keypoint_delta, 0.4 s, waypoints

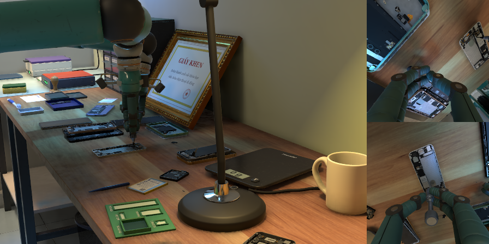R -137 325 1246, 0 100 0, -16 0 99, 4, tips 0 -10 145, 12 11 146, -12 11 146. L -161 357 1396, -20 95 -23, -34 -29 -90, 0, tips 0 6 145, 12 -4 146, -12 -3 146. Base. Camera 391, -1 25 97, 100 2 0

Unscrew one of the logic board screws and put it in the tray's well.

R500496500499499504500499495t500514493i500491496m500489495 L500500500t500498499i500502499m500502500 B500500500
